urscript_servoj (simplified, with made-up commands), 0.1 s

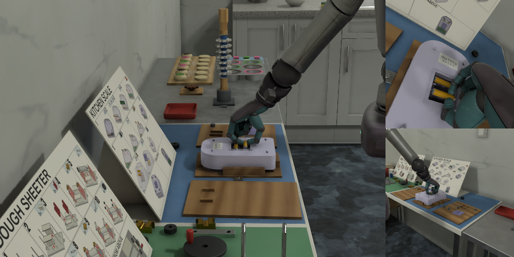R joints -66 37 -52 127 -68 -16 98, 458 138 52, -4 1 -100, 100 6 -4, 0, tips 18 35 106, 19 56 108, 6 44 64, -10 43 57, -22 41 52. Torso joints 638. Base. Camera 60 1636 641, 33 -89 -33, -94 -34 -2
servoj([-1.1554, 0.6416, -0.9159, 2.2123, -1.1892, -0.2794, 1.7045])
rq_move(255)
set_thumb([0.018, 0.035, 0.106])
set_index([0.019, 0.056, 0.108])
set_middle([0.006, 0.044, 0.064])
set_ring([-0.010, 0.043, 0.057])
set_little([-0.022, 0.041, 0.052])
set_torso([0.638])
set_base([0.000, 0.000, 0.0000])

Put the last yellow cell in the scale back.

servoj([-1.1439, 0.6199, -0.9042, 2.2104, -1.2247, -0.2623, 1.7238])
rq_move(254)
set_thumb([0.018, 0.034, 0.106])
set_index([0.019, 0.057, 0.108])
set_middle([0.006, 0.045, 0.064])
set_little([-0.021, 0.041, 0.052])
